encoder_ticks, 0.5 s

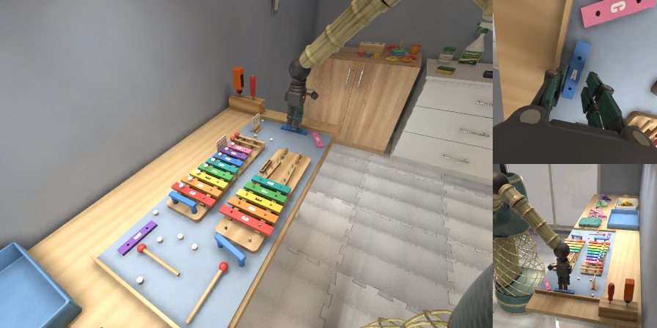R joints 129 34 2 85 -33 -44 -9, 781 -544 63, -1 0 -100, -13 99 0, 36. Torso joints 591. Base. Camera 371 293 581, 50 -58 -64, -78 -62 -5
3513,2440,2072,3017,1668,1545,1950,36,591,0,0,2048

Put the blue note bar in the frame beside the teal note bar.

3503,2440,2073,3015,1668,1552,1949,36,591,0,0,2048
